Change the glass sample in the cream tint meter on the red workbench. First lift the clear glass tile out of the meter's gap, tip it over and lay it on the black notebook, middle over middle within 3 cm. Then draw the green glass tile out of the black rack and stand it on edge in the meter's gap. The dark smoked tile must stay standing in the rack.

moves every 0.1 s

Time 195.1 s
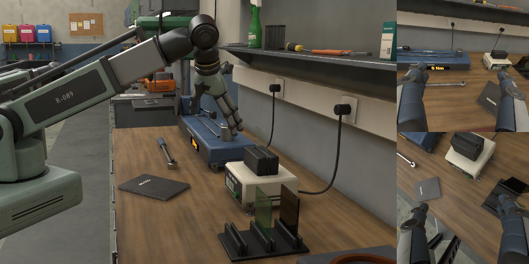C514 R510551502512590542575520437126t500425646i512574647m488574647e480506478 L425549629595529507509494401126t500575645i512426647m488426647e355535603

R500499501t500501500i500499500m500499500
R503501506499502499500t500505500i500495500m500495500
R507505514498505498500 L500499501
R512510524496509495500t500503501i500498501m500498501 L499499501
R517513532495514492500t500511503i500492502m500492502
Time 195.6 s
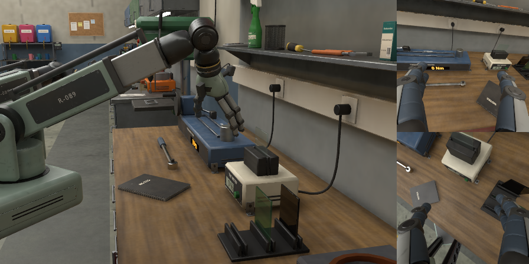C514 R513553507518591538571515431123t500430646i512570647m488570647e480507483 L425549629595529507509494401126t500575645i512426647m488426647e355535603

R518514534495517490500t500503501i500497501m500497501
R517514533496519488500t500510502i500491501m500491501
R515513530497519486500t500514502i500489502m500489502
R514512528499519485500t500499499i500502499m500502499
R513511526500518484500t500491497i500508498m500508498
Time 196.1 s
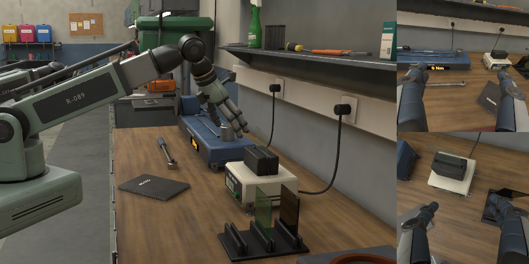C514 R522560520544587525550500413102t500441649i512561649m488561649e473515500 L425549629595529507509494401126t500575645i512426647m488426647e355535603

R513511526501517483500i500510497m500510497
R513512526503516482500
R513512526504514482500t500497499
R514512526505512482500
R514512527506510483500
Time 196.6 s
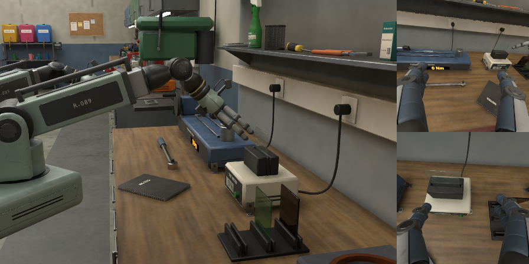C514 R529565531569571515528494404121t500430645i512569646m488569646e464527513 L425549629595529507509494401126t500575645i512426647m488426647e355535603

R515513528506507484500
R516514529506505486500
R516514529506503488500
R516514529506501490500
R515512526505500492500
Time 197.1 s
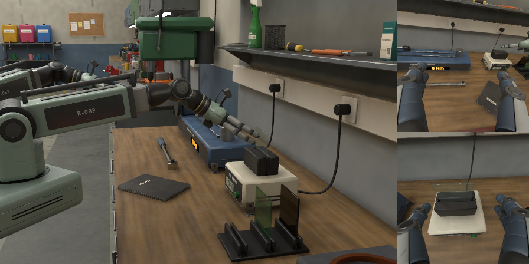C514 R536570543582556516521498402121t500430645i512569646m488569646e463539523 L425549629595529507509494401126t500575645i512426647m488426647e355535603

R513510522504499494500
R509506515503500496500
hold
hold
hold
hold
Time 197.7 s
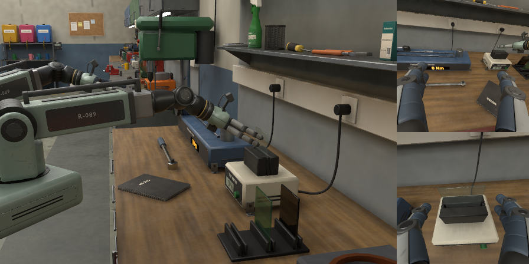C514 R539573549585550518521500402121t500430645i512569646m488569646e466544527 L425549629595529507509494401126t500575645i512426647m488426647e355535603

hold
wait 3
R506503502t500507500i500495500m500495500
R514507504
R523512506499499500500i500495500m500495500
R528515507i500495500m500495500
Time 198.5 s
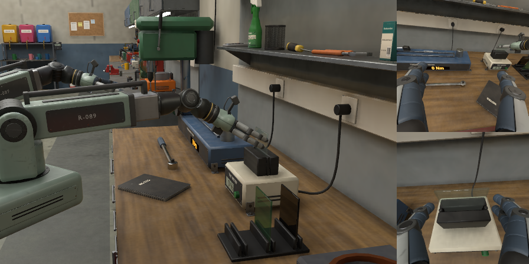C514 R545576550585550518521500402109t500437645i512563647m488563647e470546528 L425549629595529507509494401126t500575645i512426647m488426647e355535603

R526514506t500501500i500495500m500495500
R520511505t500501500i500495500m500495500
R512506503t500502500i500495500m500495500
Rt500503500i500495500m500495500
Rt500504500i500495500m500495500
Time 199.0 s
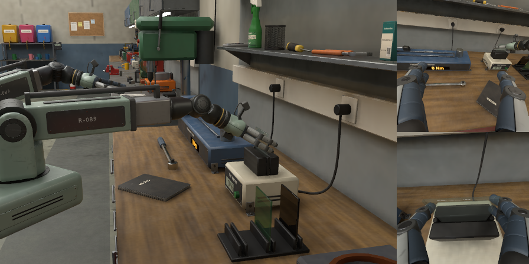C514 R552580552584550519522499402099t500440646i512556646m488556646e478549530 L425549629595529507509494401126t500575645i512426647m488426647e355535603

Rt500504500i500495500m500495500
Rt500504500i500495500m500495500
Rt500503500i500495500m500495500
Rt500498500i500495500m500499500
Rt500498500i500495500
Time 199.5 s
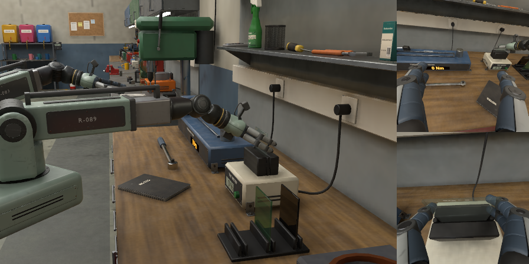C514 R552580552584550518522499402092t500441645i512549646m488553646e478549530 L425549629595529507509494401126t500575645i512426647m488426647e355535603

Ri500495500
Ri500495500
Ri500495500
Rt500508500i500498500m500496500
Rt500515501i500494500m500491501
Rt500520501i500490500m500487501
Rt500519501i500487500m500485501
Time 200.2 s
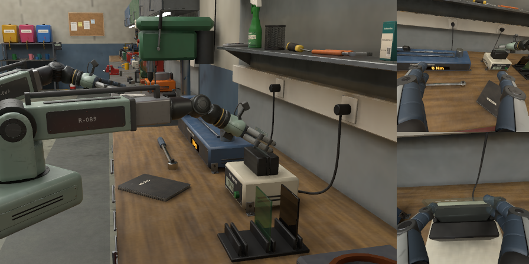C514 R552580552584550519522499402087t500445645i512545646m488552646e478549530 L425549629595529507509494401126t500575645i512426647m488426647e355535603

Rm500485500
Rt500516500i500486499
R500497500
R499489500501500500500
R499478500
R499465500i500488500
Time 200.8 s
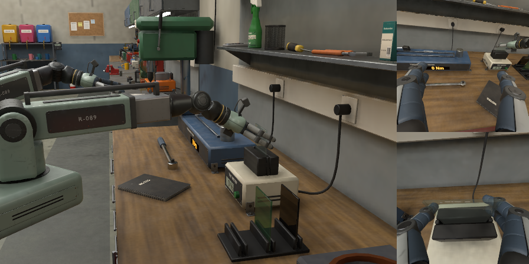C514 R552576552585550519522500402085t500445645i512544646m488551646e478547530 L425549629595529507509494401126t500575645i512426647m488426647e355535603

R499456500
R498451500
R494451500
R480460504499499500500
R466473509498497502500m500490500
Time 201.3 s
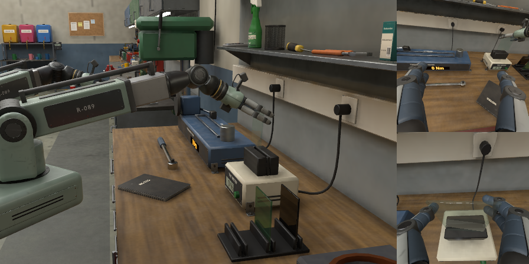C514 R548557553584550520523500403083t500445645i512544646m488547646e476532530 L425549629595529507509494401126t500575645i512426647m488426647e355535603

R454495513496495506500
R448514516493493510500
R446526516491492513500
R446530516490491515500
R449530515489491516500
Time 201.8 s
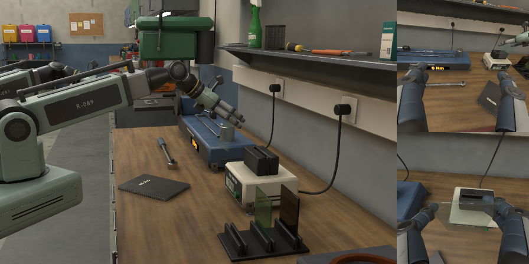C514 R525565559572566522534494406083t500445645i512544646m488548646e462530533 L425549629595529507509494401126t500575645i512426647m488426647e355535603

R452528515488490517500
R455526514488490518500
R457524513488490518500
R460523512488490518500
R461522512488489517500
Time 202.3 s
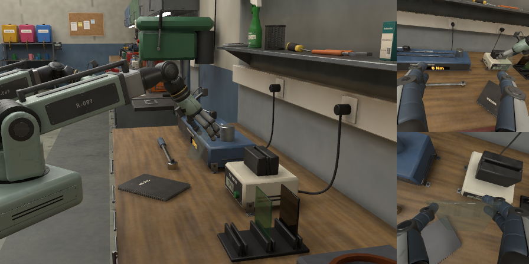C514 R505577565549585517550488414083t500445645i512544646m488548646e456530539 L425549629595529507509494401126t500575645i512426647m488426647e355535603

R462522512488489517500
R462522512489489517500
R463522513489489517500
R463522512488488517500
R462523513488488517500
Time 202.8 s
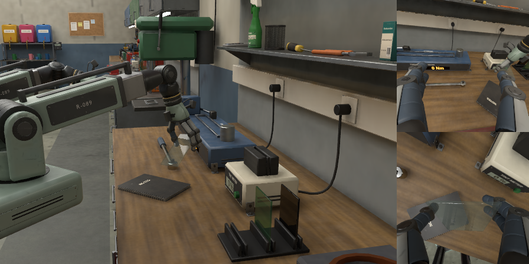C514 R490587570526596509566489426083t500445645i512544646m488548646e455533548 L425549629595529507509494401126t500575645i512426647m488426647e355535603

R461524512488488516500
R461525513489488516500
R464526512489489515500
R468526511490490514500
R472527509490491512500
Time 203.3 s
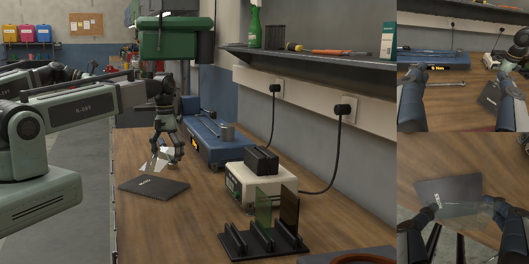C514 R473599575503600495580494440083t500445645i512544646m488548646e454540560 L425549629595529507509494401126t500575645i512426647m488426647e355535603

R478527507490493511500
R483527506491494510500
R489525505492496509500
R493521503494498507500
R497513502497499504500
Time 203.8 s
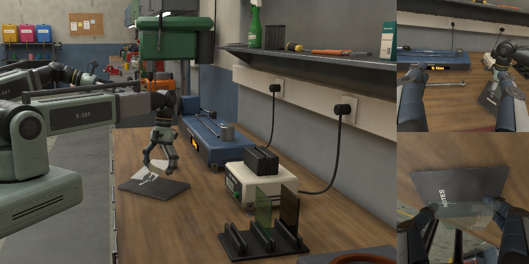C514 R465611578489597481585500447083t500445645i512544646m488548646e456551570 L425549629595529507509494401126t500575645i512426647m488426647e355535603

L500499500
hold
hold
R501503501
R502508502
R502512503
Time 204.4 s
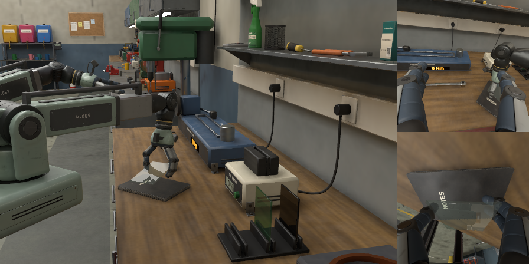C514 R465614578488597481585500448083t500445645i512544646m488548646e457553571 L425549629595529507509494401126t500575645i512426647m488426647e355535603

R503514503501500499500
R503513504
R502511503
R501507502
R500503501
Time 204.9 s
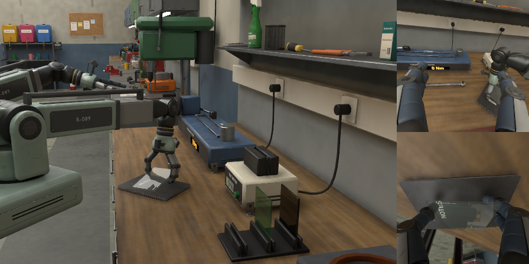C514 R467619579489598481585500448083t500445645i512544646m488548646e457558572 L425549629595529507509494401126t500575645i512426647m488426647e355535603

hold
hold
Rt500496500i500508500m500506500
Rt500493500i500511500m500509500
Rt500492499i500511499m500511499
Rt500492499i500511499m500510499
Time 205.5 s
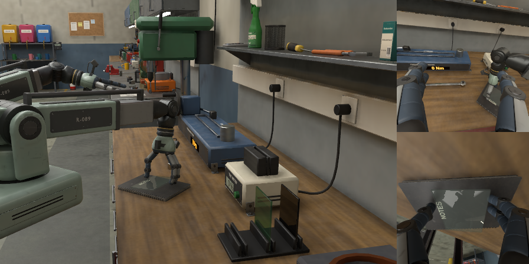C514 R467620580489598482585500448099t500438645i512554645m488557646e457558572 L425549629595529507509494401126t500575645i512426647m488426647e355535603

Rt500498499i500503499m500503499
Rt500504501i500499501m500497501
R500500500t500507501i500496501m500494501
Rt500507501m500494501
Ri500497501
Rt500505500
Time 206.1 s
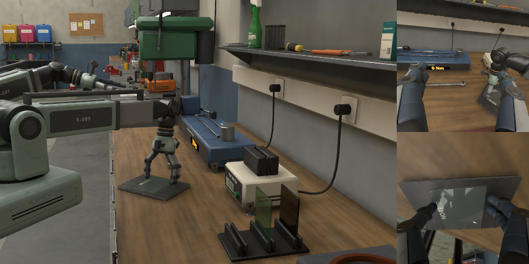C514 R467620580489598481585500448094t500443645i512554646m488554647e457558572 L425549629595529507509494401126t500575645i512426647m488426647e355535603

Rt500507500
Rt500508500
Rt500507501
Rt500503500
R500499500t500499500
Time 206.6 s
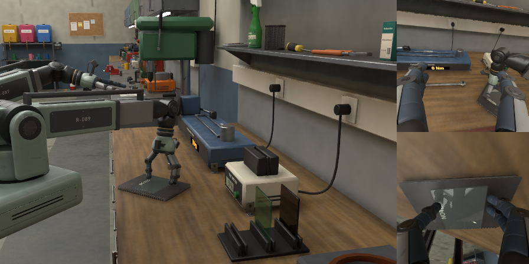C514 R467620580489598482585500448086t500450645i512553646m488553647e457558572 L425549629595529507509494401126t500575645i512426647m488426647e355535603

R500496500t500496500i500501500m500501500
R500487500501500500500t500494500i500504500m500504500
R501477499502500499500t500491500i500508500m500507500
R504464492505502497500t500485500i500515500m500514500
R509456484509503495500t500488501i500513500m500512500
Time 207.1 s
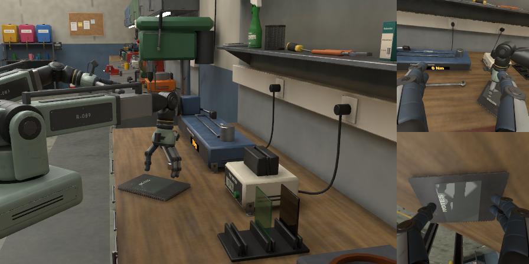C514 R468611578491598485585500447108t500437646i512563647m488563647e457552570 L425549629595529507509494401126t500575645i512426647m488426647e355535603

R516457471511506493500m500509500
R523463460510508493500t500495500
R529470452509511494500
R532475447507512494500t500498499
R534478445506513494500
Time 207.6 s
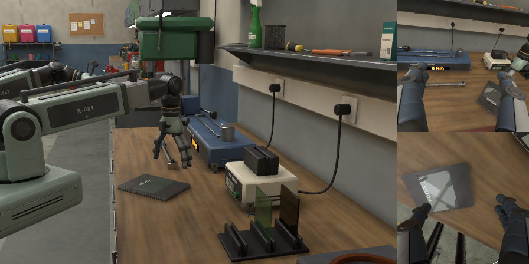C514 R479596560500600501576501435121t500430646i512569647m488569647e459539546 L425549629595529507509494401126t500575645i512426647m488426647e355535603

R534478445505513494500
R534478445505513495500
R534478445504513494500
R534478445504513494500
R534477446503512493500
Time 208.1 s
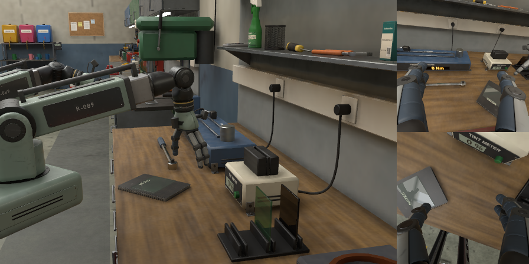C514 R494587535509599508562501421121t500430645i512569647m488569647e466532523 L425549629595529507509494401126t500575645i512426647m488426647e355535603

R534477446503512493500
R534477446503511493500
R534478445503511492500
R534478445503511492500
R533480446503510491500
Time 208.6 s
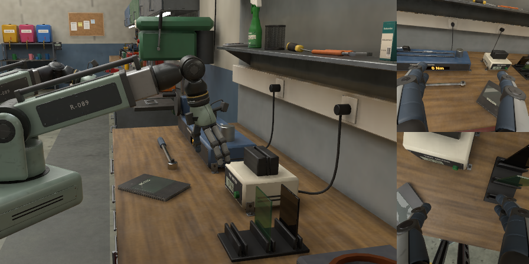C514 R510577511522597511547499412122t500430645i512569647m488569647e472525503 L425549629595529507509494401126t500575645i512426647m488426647e355535603

R532482448503509491500
R530485451503508490500
R529488454503508490500
R526492458503507489500
R524497462503506488500
